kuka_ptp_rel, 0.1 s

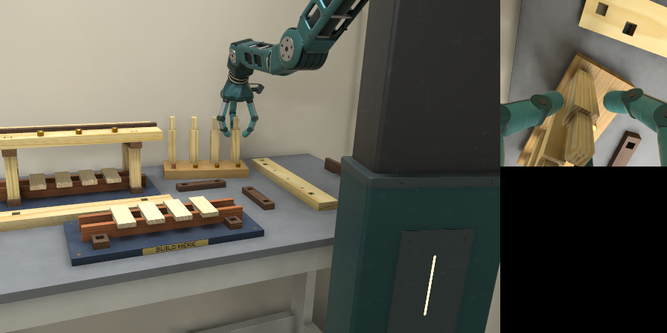R joints -20 38 54 -14 -54 -158, 618 177 121, 0 0 -100, -100 -4 0, 42, tips 0 -29 153, 25 15 152, -25 14 152. Torso joints 812. Base. Camera -749 392 425, 94 -18 -28, -18 -98 5

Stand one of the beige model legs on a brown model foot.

PTP_REL {A1 -0.02, A2 -0.14, A3 -0.04, A4 -0.05, A5 0.17, A6 0.08}
GRIP(34.2)
SET_thumb({thumb_x 0.0, thumb_y 2.0, thumb_z 0.0})
SET_index({index_x -2.0, index_y -1.0, index_z 0.0})
SET_middle({middle_x 2.0, middle_y -1.0, middle_z 0.0})
